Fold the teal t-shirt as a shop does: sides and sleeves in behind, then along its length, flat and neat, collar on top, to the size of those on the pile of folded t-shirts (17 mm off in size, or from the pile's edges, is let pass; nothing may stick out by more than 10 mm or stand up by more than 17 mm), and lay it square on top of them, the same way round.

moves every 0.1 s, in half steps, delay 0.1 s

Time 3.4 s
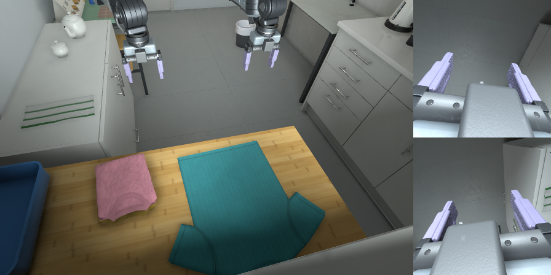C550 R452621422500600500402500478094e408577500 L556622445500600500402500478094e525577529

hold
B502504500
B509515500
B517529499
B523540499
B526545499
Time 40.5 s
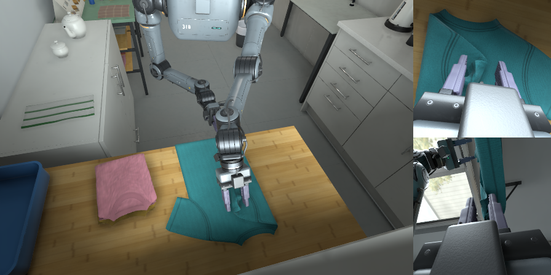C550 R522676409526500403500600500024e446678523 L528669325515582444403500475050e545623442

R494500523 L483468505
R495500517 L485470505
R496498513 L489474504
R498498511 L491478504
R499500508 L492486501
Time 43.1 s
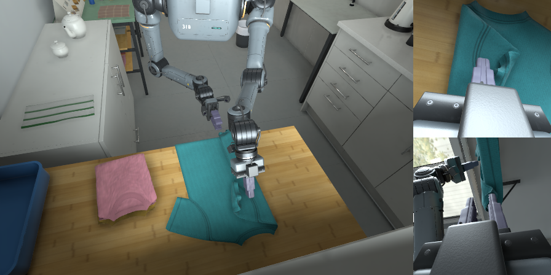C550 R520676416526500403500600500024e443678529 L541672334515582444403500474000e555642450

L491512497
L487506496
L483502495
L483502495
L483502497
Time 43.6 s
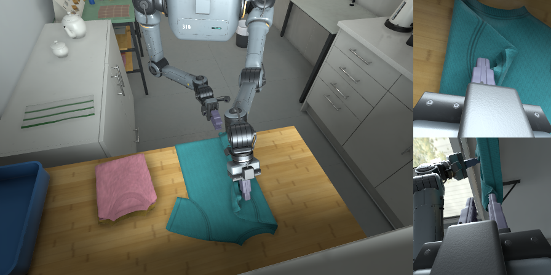C550 R520676416526500403500600500024e443678529 L538674334515582444403500474000e554641450

L481500497
L479502496
L479502494
L479502494
L477500496
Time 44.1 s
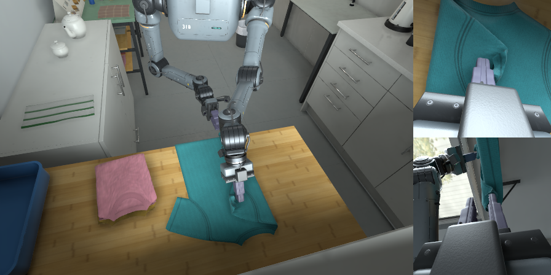C550 R520676416526500403500600500024e443678529 L532675332515582444403500474000e550638448

L475502496
L475502494
L472500493
L472500493
L472500493
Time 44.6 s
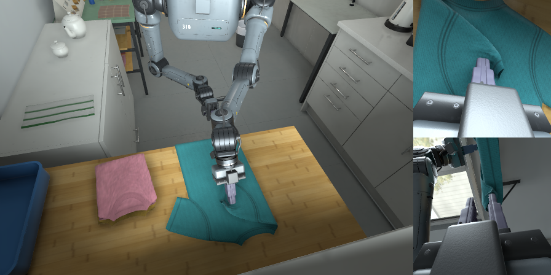C550 R520676416526500403500600500024e443678529 L525675331515582444403500474000e545634447

L470500493
L468500494
L466500494
L468498494
L468496494
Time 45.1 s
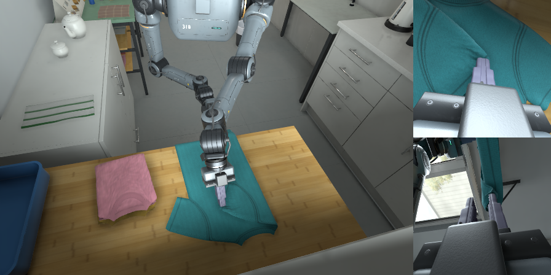C550 R520676416526500403500600500024e443678529 L517675329515582444403500474000e539625444

L475496494e477446488
L481496495e486452490
L486494499e491464494
L488490500e493476495
L490486500e500492498
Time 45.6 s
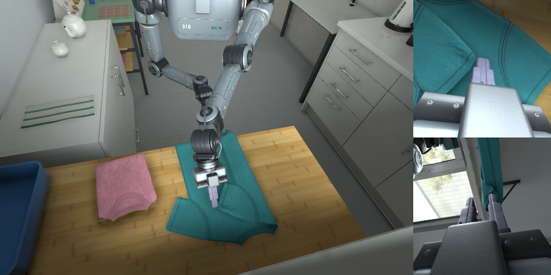C550 R520676416526500403500600500024e443678529 L511674328515582444403500474000e534612442

L490482500e506508499
L492480501e508518499
L494478503e510522498
L494478503e510518500
L496480503e508514501
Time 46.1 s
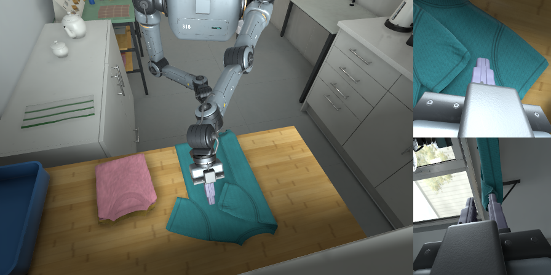C550 R520676416526500403500600500024e443678529 L508668328515582444403500474000e535614442

L496478503
L499480504
L498488502
L500496500
L500498500
